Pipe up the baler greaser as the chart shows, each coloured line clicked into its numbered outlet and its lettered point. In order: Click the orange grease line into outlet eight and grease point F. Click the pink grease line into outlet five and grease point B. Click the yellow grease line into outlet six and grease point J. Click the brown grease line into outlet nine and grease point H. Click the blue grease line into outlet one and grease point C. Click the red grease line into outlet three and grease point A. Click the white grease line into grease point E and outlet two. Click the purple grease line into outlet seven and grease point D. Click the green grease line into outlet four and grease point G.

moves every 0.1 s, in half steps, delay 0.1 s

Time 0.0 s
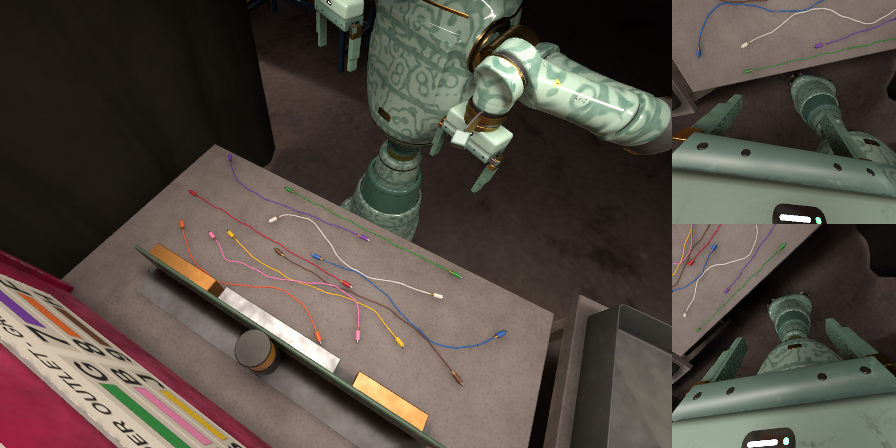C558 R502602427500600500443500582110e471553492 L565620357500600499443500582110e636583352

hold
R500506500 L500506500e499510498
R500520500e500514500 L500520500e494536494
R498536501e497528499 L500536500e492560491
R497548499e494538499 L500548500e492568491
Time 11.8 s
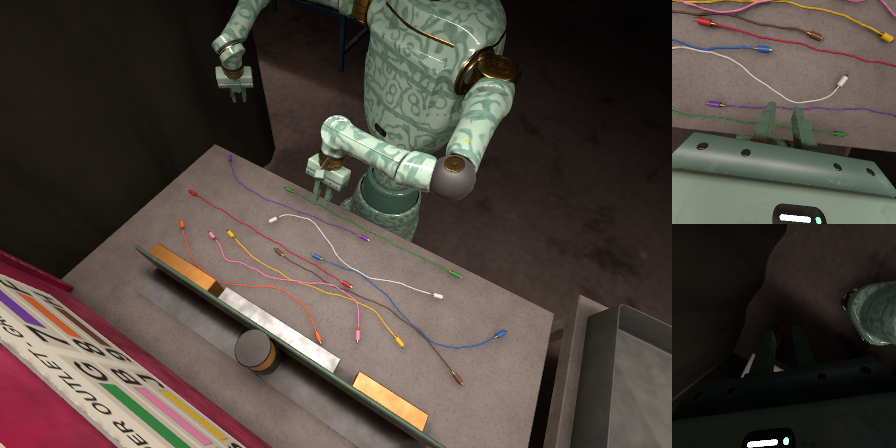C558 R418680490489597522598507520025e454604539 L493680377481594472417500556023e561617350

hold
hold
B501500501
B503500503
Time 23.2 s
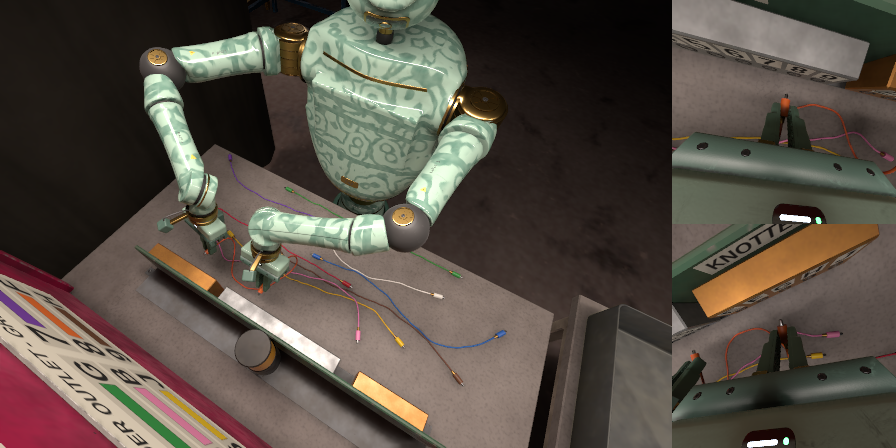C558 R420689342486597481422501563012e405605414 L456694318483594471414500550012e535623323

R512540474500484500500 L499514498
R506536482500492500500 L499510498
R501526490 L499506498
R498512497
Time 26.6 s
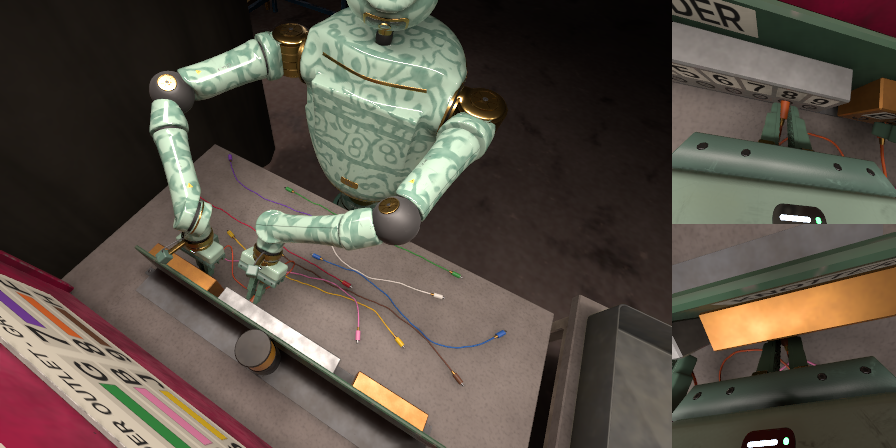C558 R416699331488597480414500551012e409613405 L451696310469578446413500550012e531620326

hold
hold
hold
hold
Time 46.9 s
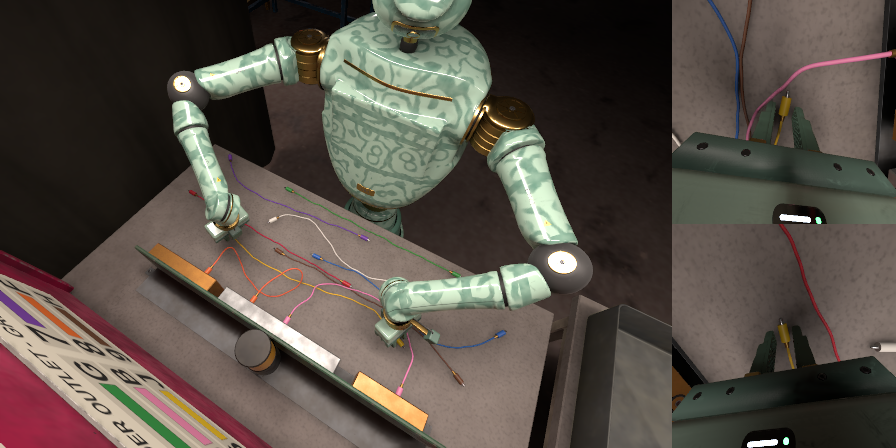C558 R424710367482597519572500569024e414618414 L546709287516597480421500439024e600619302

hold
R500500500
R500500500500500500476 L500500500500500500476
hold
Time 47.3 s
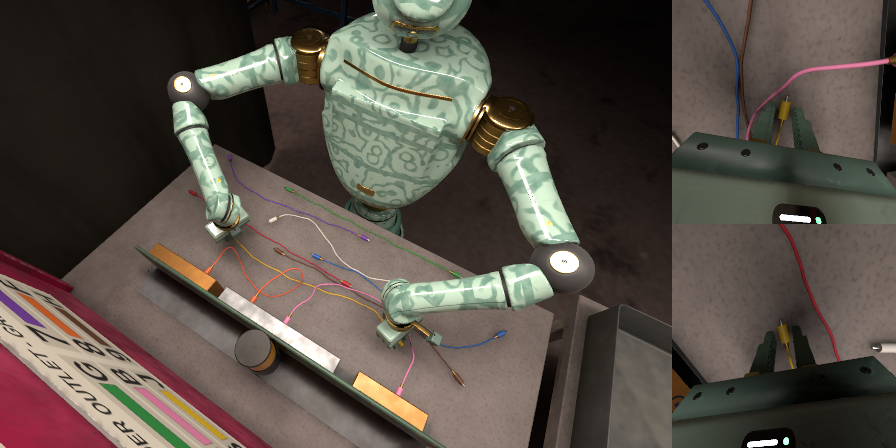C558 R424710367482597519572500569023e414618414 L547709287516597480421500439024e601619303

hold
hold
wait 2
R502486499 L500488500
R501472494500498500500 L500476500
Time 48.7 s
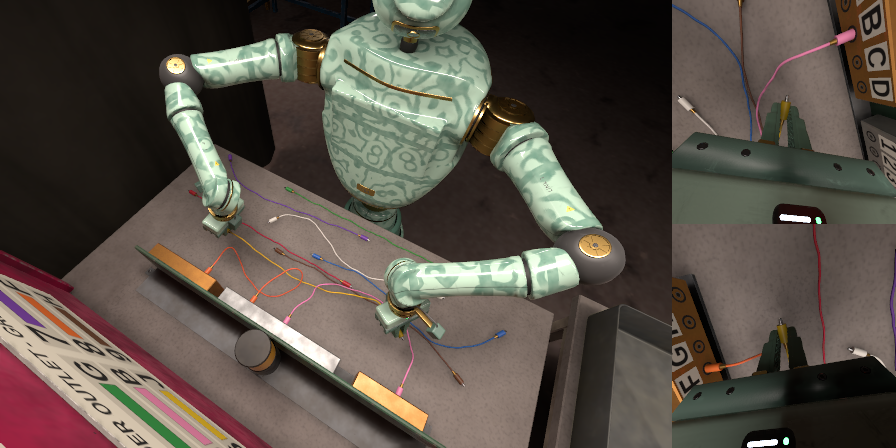C558 R425695363477597511544500590012e413608415 L542689290510597477408500460011e603607302

R500468493501474502500 L468494520500512500500
R501474494501486502500 L478498514501506502500
R502484496500494500500
L497498502
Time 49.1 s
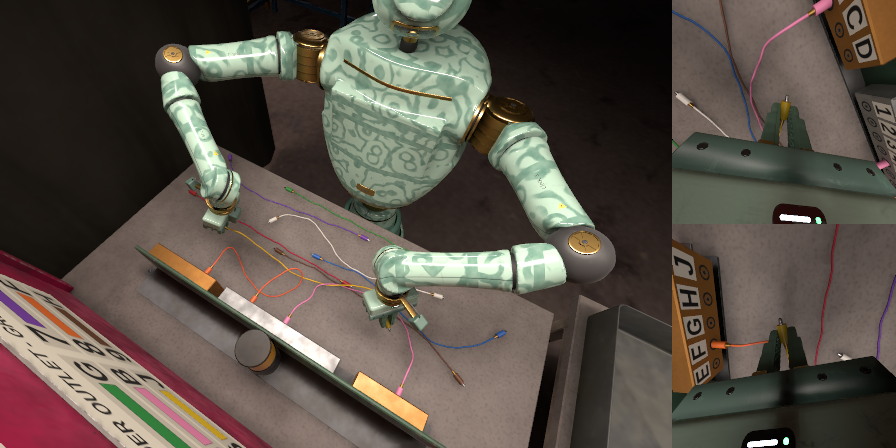C558 R425688361475597507526500597012e413604416 L535687294508597476405500470011e598605302

hold
hold
B500499500
B500493500
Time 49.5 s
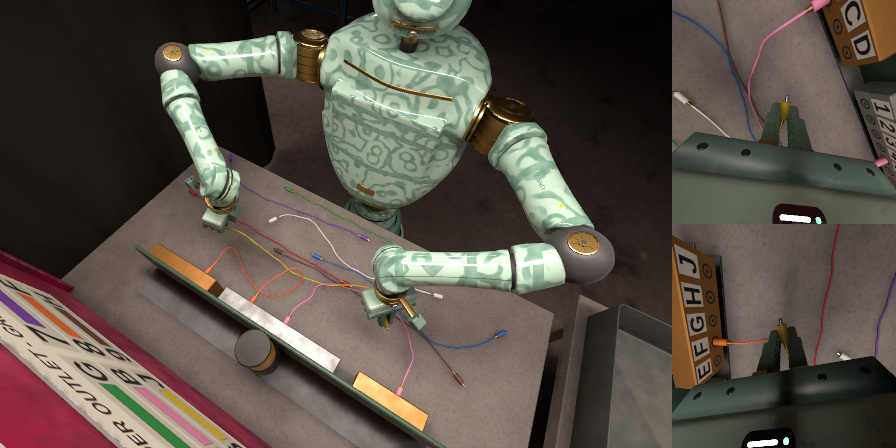C558 R425688361475597506525500597012e413603417 L534686294507597477404500471011e598605302

B500481500
B500467500
L493498504499500498500 B500458500
L495498503 B500454500
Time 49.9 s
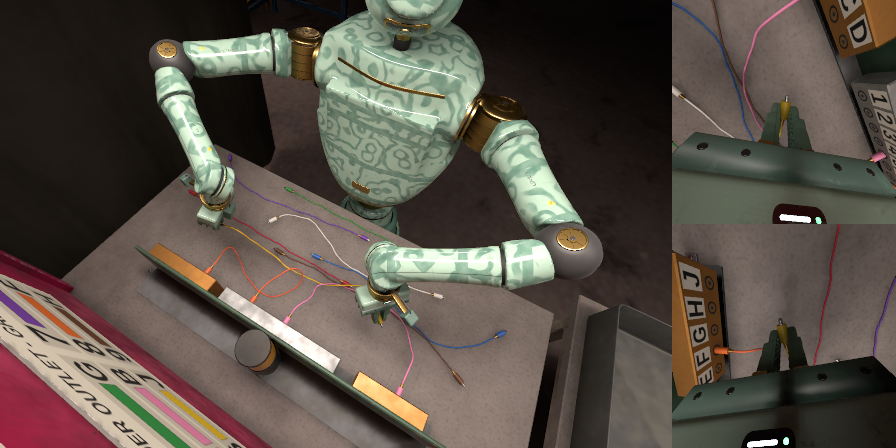C558 R419688364475596507525500597012e406603420 L529687297506597477404499471011e591606305

B500456500
B500462500
B500473500
B500487500
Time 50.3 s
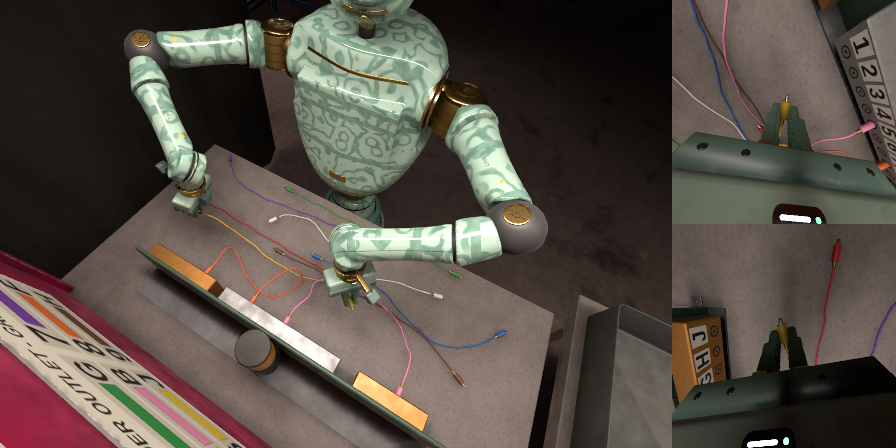C558 R402688374475597506525500597012e390603430 L512686307507597476404500471011e575605315

hold
hold
hold
hold
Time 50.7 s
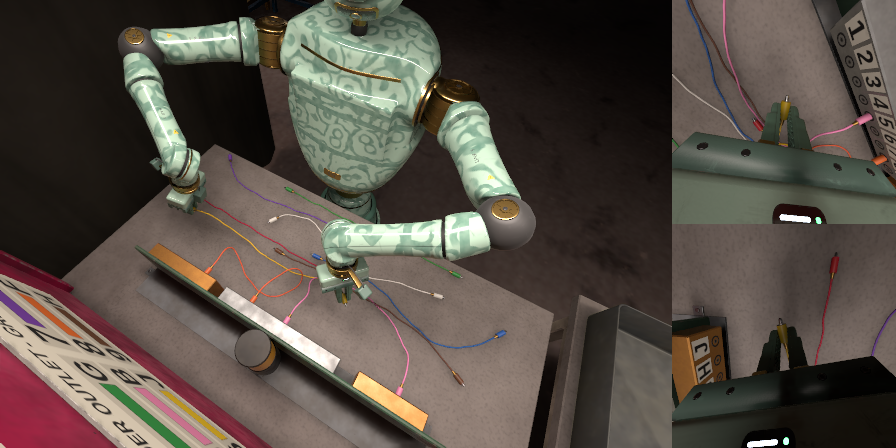C558 R400688375475597507525500597012e388603431 L510687308507597477404500471011e572605316

hold
hold
hold
R500498488500492500500 L491498501500502500500
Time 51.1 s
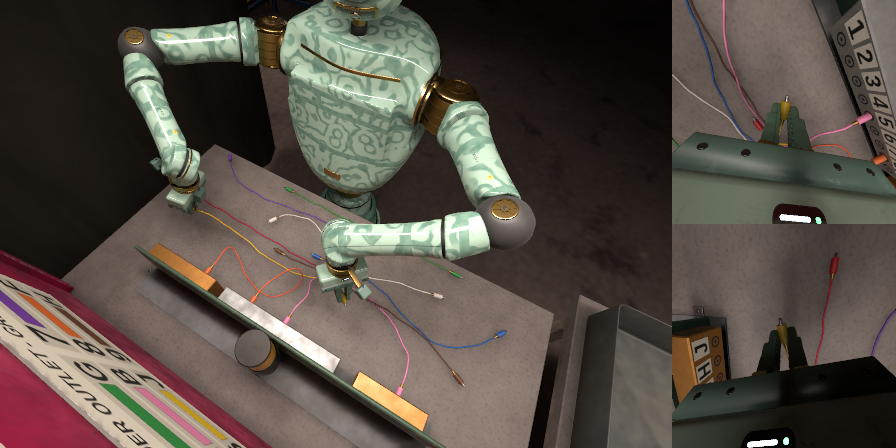C558 R400688375475597506525500597012e388603431 L509687308507597477404500471011e572605316

R497500476500482500500 L480498503500504500500
R496500474500472500500 L468500501500512500500
R497500476500466500500 L461500501500522500500
R498498478498462501500 L457500503500528500500
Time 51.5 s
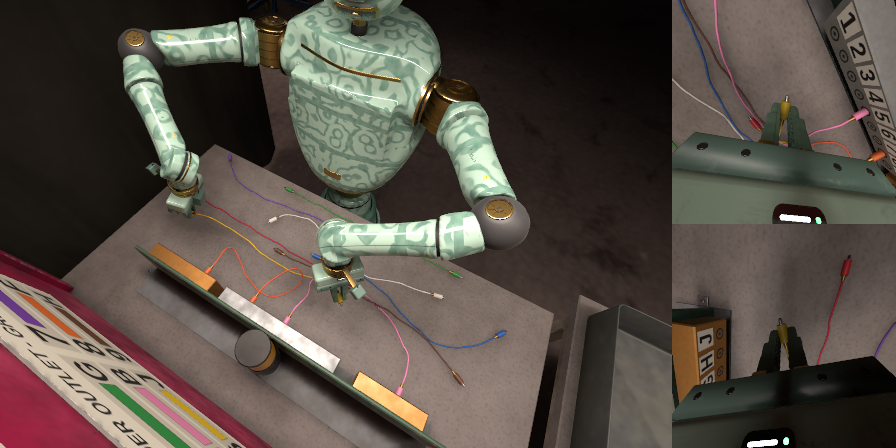C558 R399688371475597504514500599012e388603429 L506686308506597476403500475011e569606316

R499498479498460501500 L457500503500528500500
R497498480500460500500 L457500503499528503500
R497500480500462500500 L459498502499528503500
R497500480500462500500 L459498502500530500500
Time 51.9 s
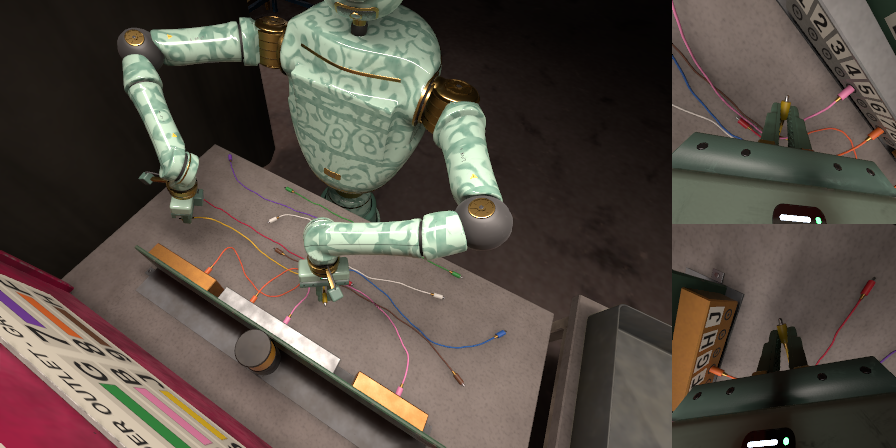C558 R399688367475597496485500599012e389603429 L496687309501597475400500495011e563606316

R498500482500462500500 L458500500500530500500
R498502482500462500500 L456500501500528500500
R498502482498460501500 L457500503500528500500
R497504480498460501500 L459500502498528501500
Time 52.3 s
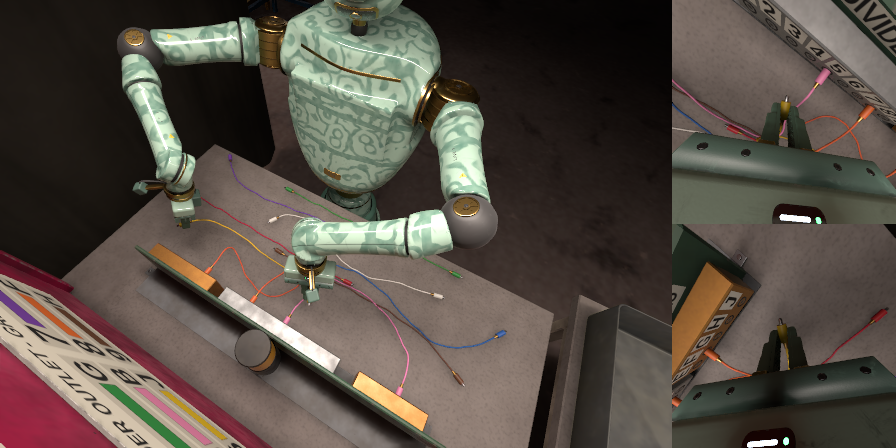C558 R398688363477597489458500591012e389602429 L487687309496597476401500516011e556606317

R497504480500462500500 L458502500499530503500
R498504482500462500500 L460506499501530502500
R498506482500460500500 L458512497500528500500
R497508483500462500500 L460520496500526500500
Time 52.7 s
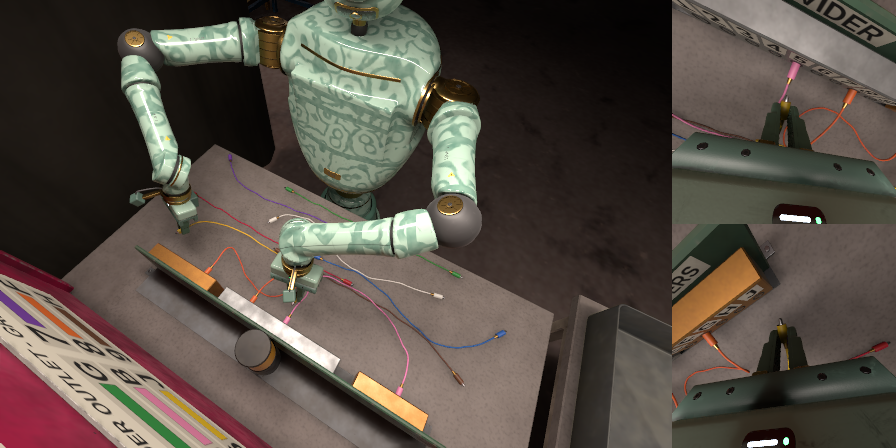C558 R397689358481597483433500575012e389603429 L478688309491597477407500537011e551607318

R497512480500464500500 L465528496500522500500
R496526479500470500500 L477532493499512503500
R495538477498480501500 L488534491
R495536484498490501500 L495528491
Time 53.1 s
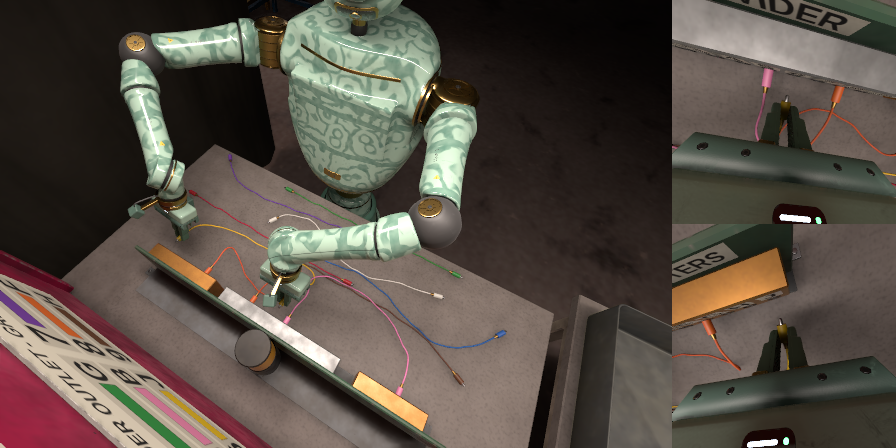C558 R396693354486597479416500555012e389605427 L471693308488597479414500551011e545611319

R498524492 L498518497500500500500
R499512498 L500506500
hold
R500500500
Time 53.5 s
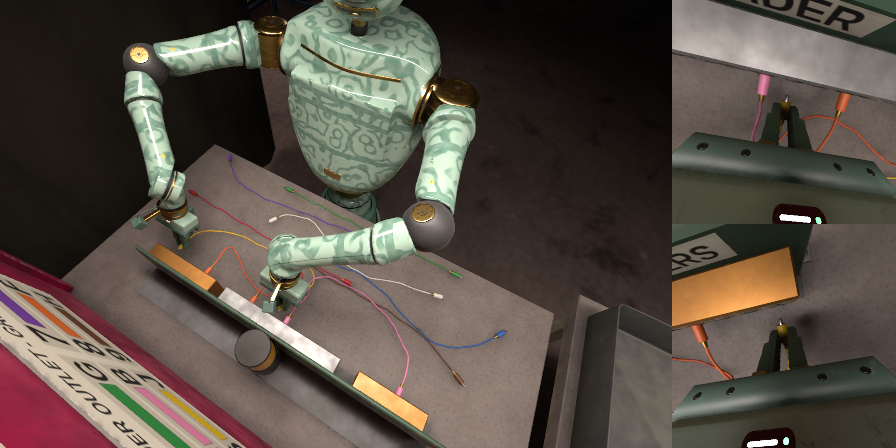C558 R396699352487597477414500551012e390609425 L470698307487597479414500551011e543614320

hold
hold
hold
R496500498 L495498496
R493502493502500499500 L489498490
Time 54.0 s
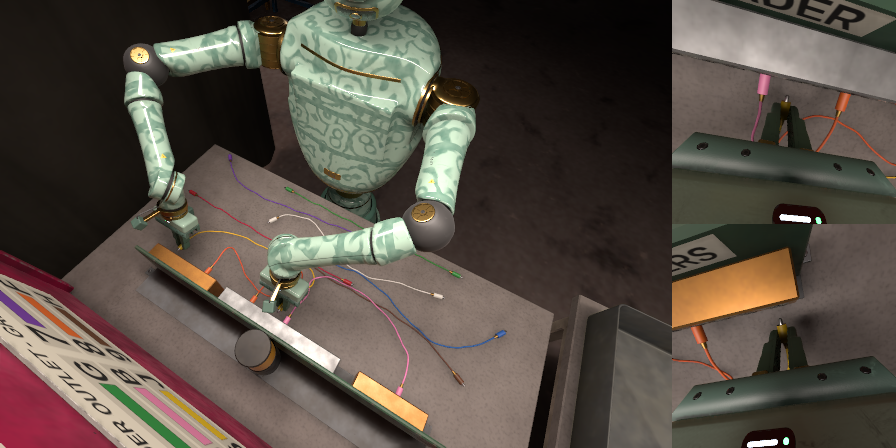C558 R395699352487596477414500551012e390609425 L470698307487597479414500551011e543614320

R491502489 L487498489501498497500
R492500486 L489498486
R492498486 L492498486
R492498486 L492500486
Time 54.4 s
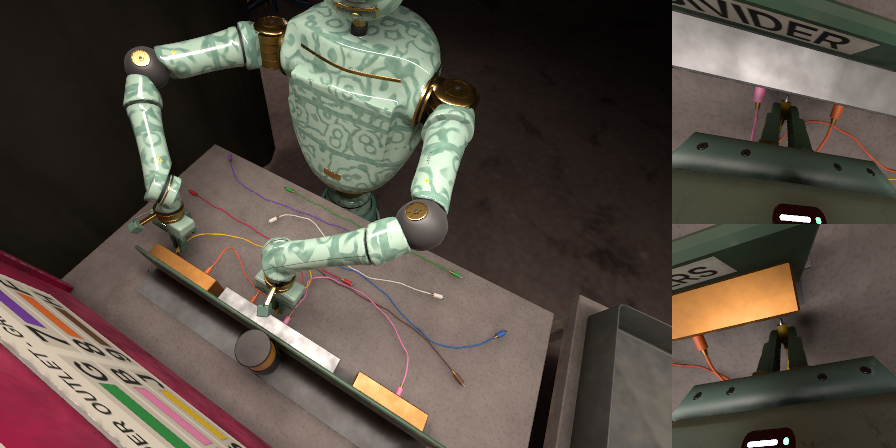C558 R394700349487597478414500551012e391610423 L468697304489597479413501550011e540615321

R492498486 L491500485498500501500
R489498481497498502500 L490500483497500502500
R486500478493500504500 L487500480495500503500
R485500476493500504500 L486500478495500503500
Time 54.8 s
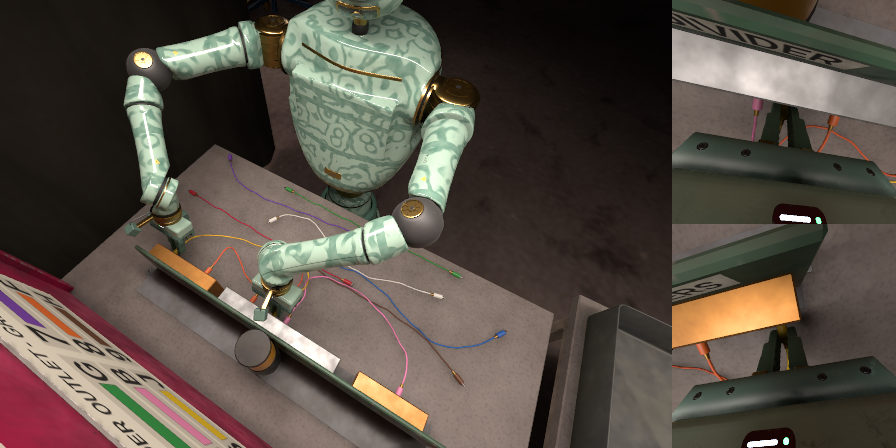C558 R393699348487597479414500551012e392610421 L467697302489597479413501550011e539616321

R489500481 L487500480
hold
hold
R487500480495500503500 L487500480494502506500
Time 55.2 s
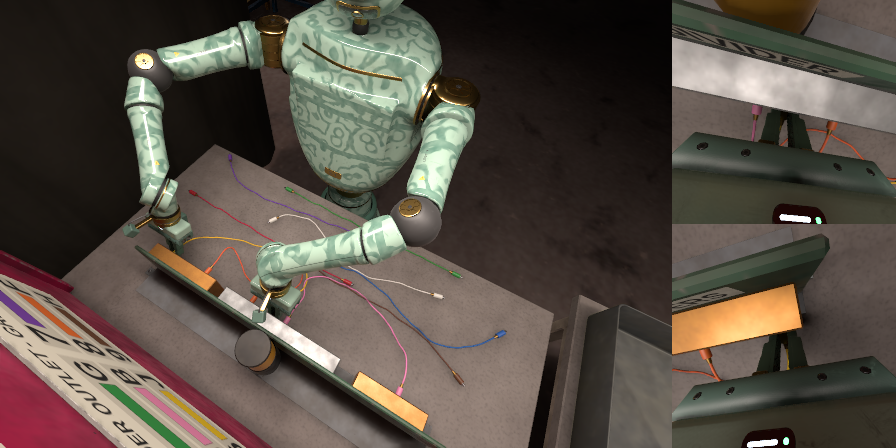C558 R392699347486596477414500551012e392611420 L466697301488597478413501550011e538616322

R484500474493500504500 L484500474
L484500474493500504500
R487500480 L486500478
R494500490498498501500 L494500490498500504500
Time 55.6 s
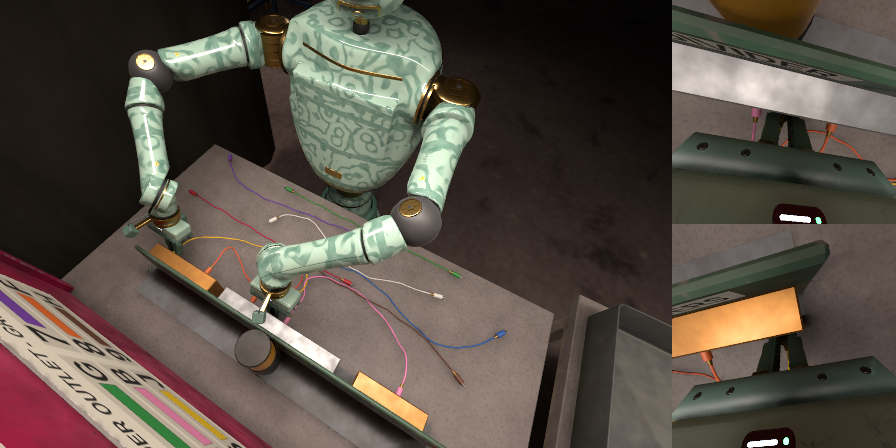C558 R392699346486596477414500551012e392611420 L465697301488597477414501550012e538616322

R500500500500498500500 L500500500501500502500
R503500505502500499500 L501500506502500499500
R504500507 L504500510503500498500
R504500507502500499500
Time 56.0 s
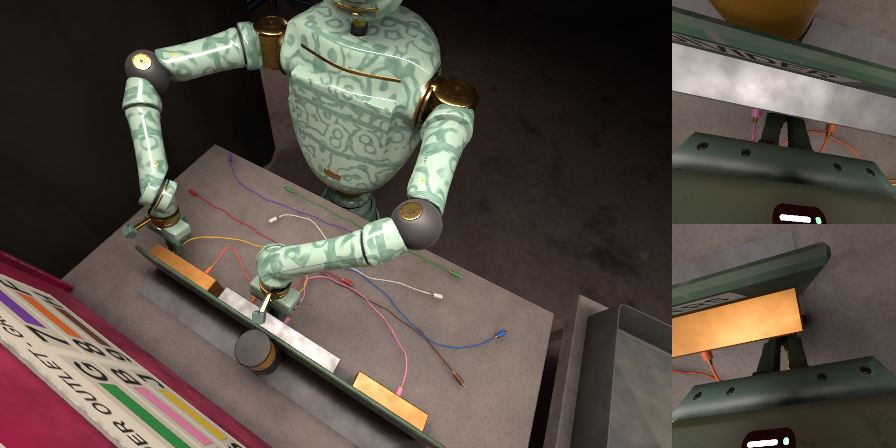C558 R392699346486597478414500551012e391610421 L465697301488597478413501550011e539616321

R504500507
hold
hold
R505500509502500499513 L504500510502500499513
hold
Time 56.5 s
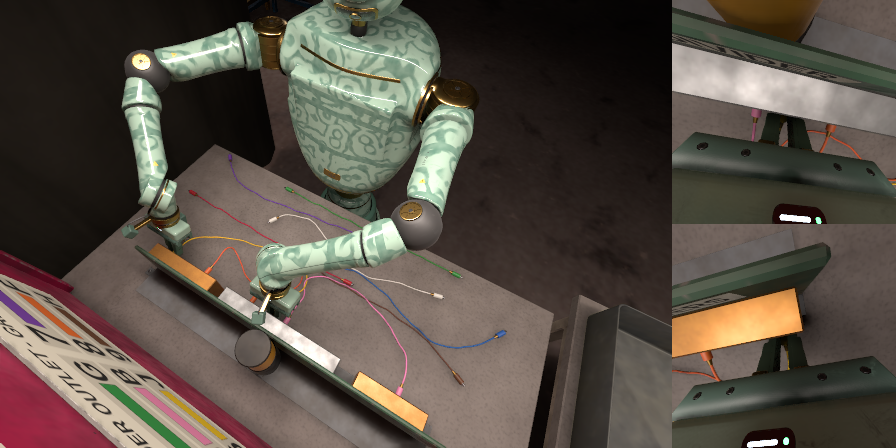C558 R392699346486597478414500551012e392610421 L465697301488597478413500550011e539615321

hold
hold
hold
hold
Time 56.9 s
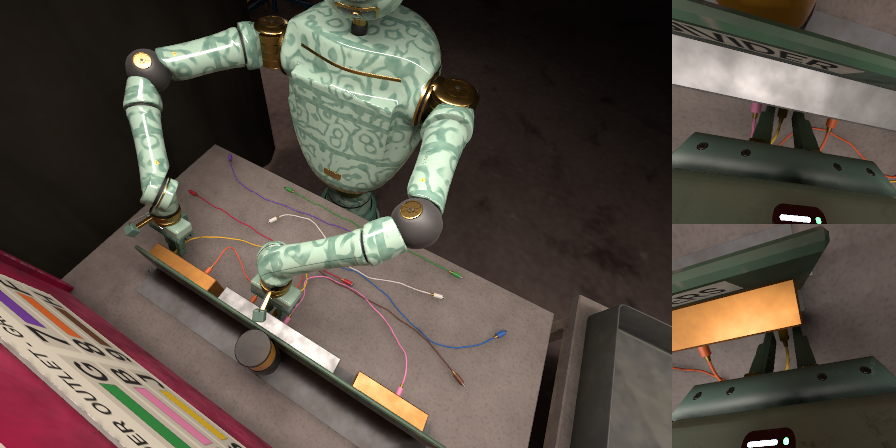C558 R392699347487597478414500551025e392610421 L466697302488597479414500550024e539616321

hold
R502484503 L504484502
R506470506500502500500 L508470505
R516456511500510500500 L522454505500494500500
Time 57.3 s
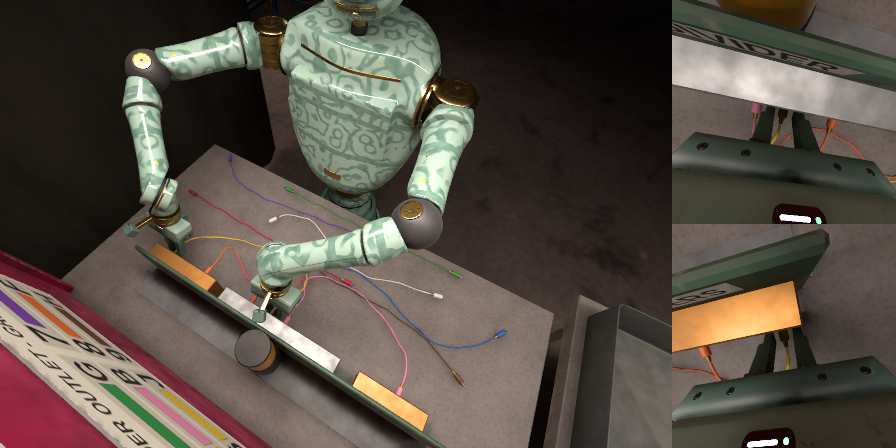C558 R392698347487597478414500551025e391610421 L466696302488597479414501550024e539615321

R528452516500518500500 L542448503500488500500
R542462512500528500500 L571460489500480500500
R553478510500536500500 L593480476500474500500
R560492506500538500500 L604496467500470500500
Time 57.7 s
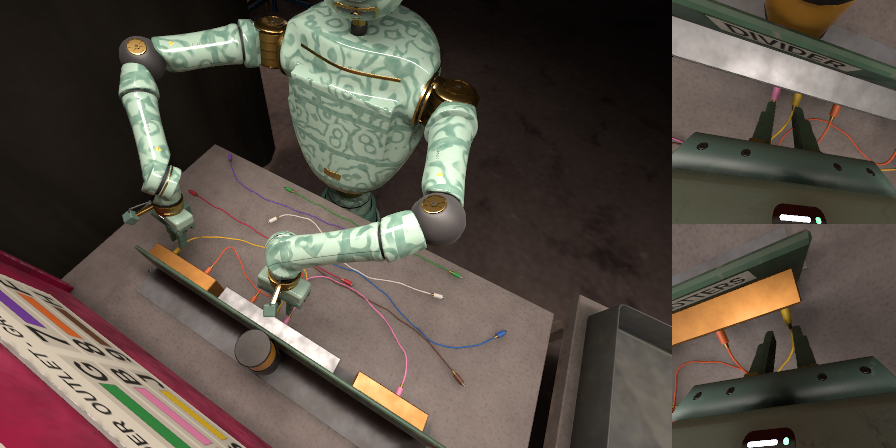C558 R398690350484597480421500561025e391604423 L475687302490597478410500543024e548607318

R561500505500538500500 L607502465500470500500
R562506506500540500500 L607504465500470500500
R562506506500540500500 L606506466500470500500
R561506505500538500500 L606506466500470500500
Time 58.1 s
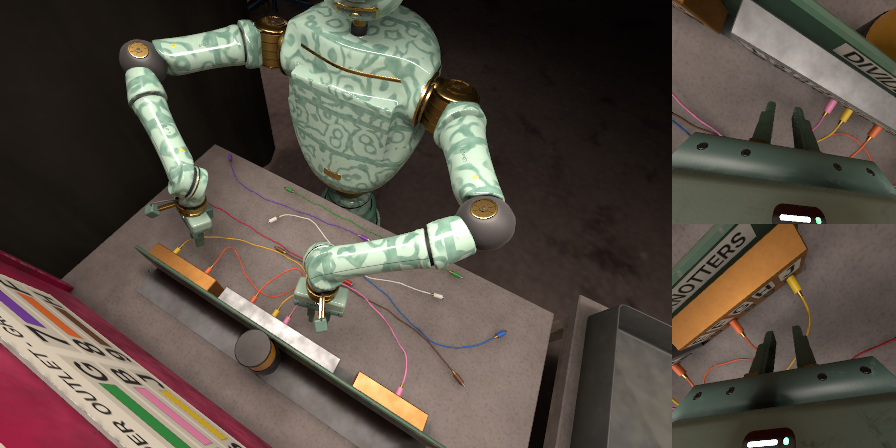C558 R410689351479597485442500581025e394603416 L497687294494597476402500522024e566605316

R561506505499538498500 L607504465500470500500
R561506505499540498500 L606504466499470498500
R561508507502540499500 L606506466501470497500
R560508506500538500500 L606506466502470499500
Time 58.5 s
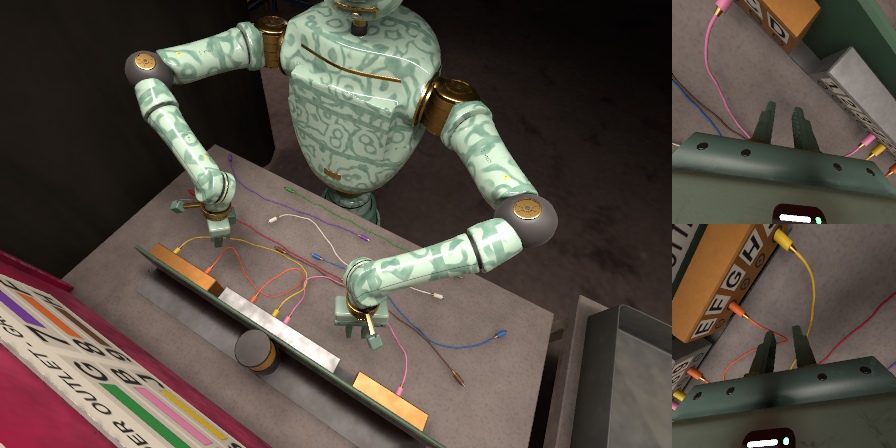C558 R423690351476597491467500595025e400605408 L519688286499597475400499500024e584606318

R561506505499538498500 L606504466500470500500
R562506506499540498500 L606504466499470498500
R561506507500540500500 L606504466499470498500
R560506506500538500500 L605504464499470498500
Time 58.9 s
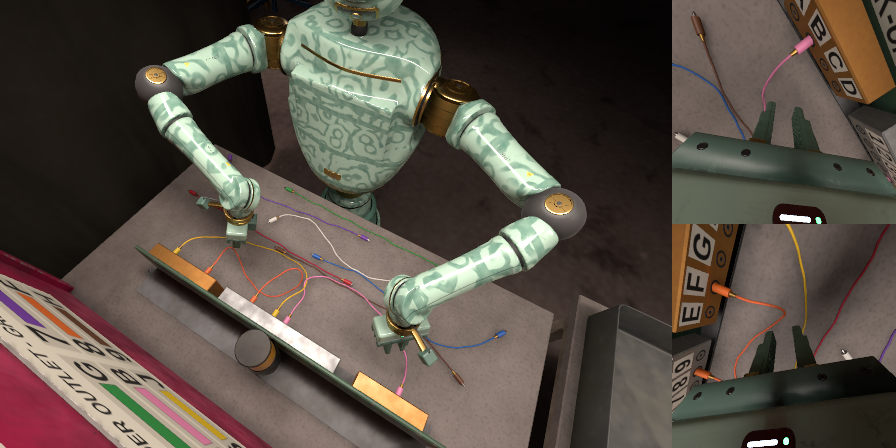C558 R436692352474597499496500600025e406608400 L542690278505597476402500478024e598607323

R560506506500538500500 L603504465499472498500
R560506506502538499500 L604504467499472498500
R560506506502538499500 L600504467498472501500
R561506505499538498500 L588504472498476501500
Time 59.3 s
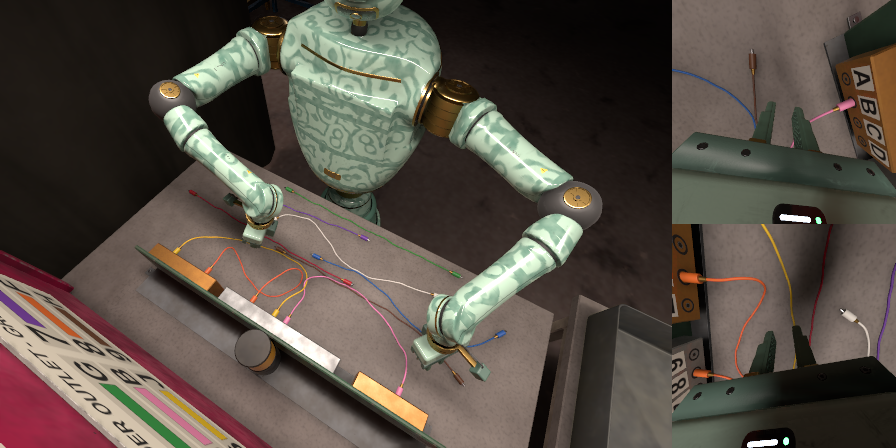C558 R449694353475597507524500597025e414611393 L564691271511597477409500458024e608608328

R560506506500534500500 L572504477499480498500
R545504505500522500500 L551502483499488498500
R530504503500510500500 L530500488
R515502502 L514498496
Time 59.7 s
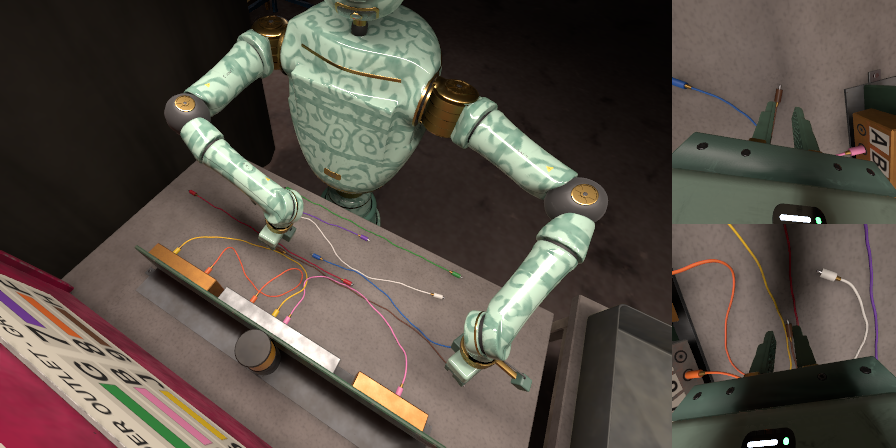C558 R461695354477596512546500589025e421615389 L580692265513597478416500445024e612610331

L504498500
hold
hold
hold
R500512500497502495495 L501512502500498500500
